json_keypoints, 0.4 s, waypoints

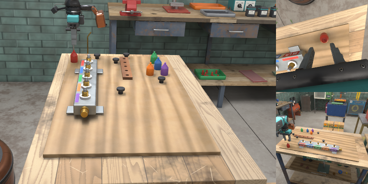R 577 201 114, 0 0 -100, -7 100 -1, 45. Camera 789 -1309 525, 5 92 -40, 100 -4 5
{"arm": {"points": [576.5, 202.0, 234.2, 579.2, 169.1, 114.4, 574.8, 233.7, 114.0]}}

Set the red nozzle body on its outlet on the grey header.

{"arm": {"points": [571.8, 210.3, 150.3, 574.4, 178.2, 30.2, 569.9, 242.7, 30.3]}}
